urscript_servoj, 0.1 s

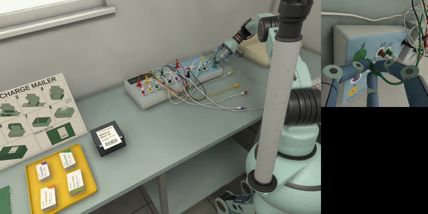R joints 34 58 52 49 86 -118, 589 -196 98, 20 72 -67, 27 62 74, 11, tips 0 -18 147, 11 2 144, -12 2 145. Torso joints 269. Base. Camera -297 667 785, 67 -35 -65, -51 -86 -6
servoj([0.5908, 1.0093, 0.9131, 0.8626, 1.4998, -2.0513])
rq_move(235)
set_thumb([0.000, -0.018, 0.147])
set_index([0.011, 0.002, 0.144])
set_middle([-0.012, 0.002, 0.145])
set_torso([0.269])
set_base([0.000, 0.000, 0.0000])

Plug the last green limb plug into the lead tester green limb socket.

servoj([0.5911, 1.0159, 0.9118, 0.8624, 1.4965, -2.0549])
rq_move(255)
set_thumb([0.000, -0.018, 0.146])
set_index([-0.001, 0.002, 0.139])
set_middle([0.002, 0.001, 0.138])
